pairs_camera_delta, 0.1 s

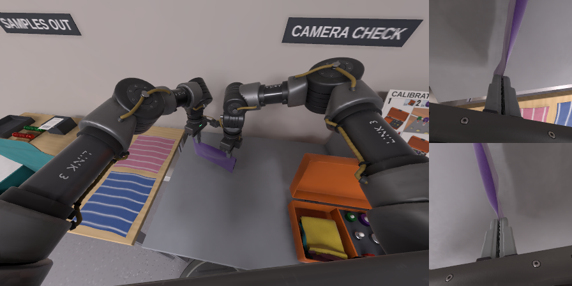R 69 53 661, 0 70 72, 52 -61 59, 2. L -84 -14 725, 0 70 72, -52 61 -60, 2. Base. Head -5 46. Camera 660, 0 -69 -72

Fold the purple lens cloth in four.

R: position x=-1 y=+3 z=+2 grip=-2 | L: position x=-1 y=+4 z=+2 rotation rx=+0.5 ry=+0.4 rz=-0.3 grip=-2 | base forward=+0 left=+0 turn_left=+0.0
